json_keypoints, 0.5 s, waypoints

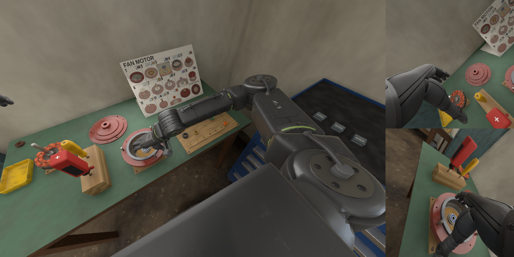R 403 1 91, 0 0 -100, 49 87 0, 81, tips 13 -31 89, 17 110 90, 3 110 92, -11 109 90, -25 103 72. L 502 271 351, 0 0 -100, -100 0 0, 81, tips 13 10 103, 18 -89 104, 3 -90 105, -11 -90 102, -24 -88 86. Base. Camera 119 -33 569, 53 -27 -80, -46 -89 0
{"right": {"points": [403.1, 1.6, 210.6, 378.3, -42.6, 90.8, 427.5, 45.2, 90.5], "thumb": [12.8, -30.9, 89.2], "index": [17.4, 110.0, 89.9], "middle": [3.2, 109.6, 91.6], "ring": [-10.5, 108.8, 89.7], "little": [-25.3, 103.1, 72.5]}, "left": {"points": [502.4, 270.5, 471.3, 451.8, 270.5, 351.4, 552.4, 270.6, 351.2], "thumb": [12.7, 10.3, 103.3], "index": [17.7, -89.1, 104.2], "middle": [3.3, -89.6, 105.2], "ring": [-10.5, -90.1, 102.1], "little": [-23.7, -87.9, 85.7]}, "base": [0.0, 0.0, 0.000]}

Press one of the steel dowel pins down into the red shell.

{"right": {"points": [419.3, -0.6, 210.0, 384.8, -35.2, 89.5, 457.0, 34.8, 90.6], "thumb": [13.0, -31.1, 89.0], "index": [17.6, 109.6, 89.8], "middle": [3.3, 110.8, 90.9], "ring": [-10.1, 111.1, 88.0], "little": [-25.9, 105.9, 69.8]}, "left": {"points": [502.5, 270.4, 471.2, 452.0, 270.4, 351.3, 552.6, 270.5, 351.1]}, "base": [-0.1, 0.1, 0.000]}
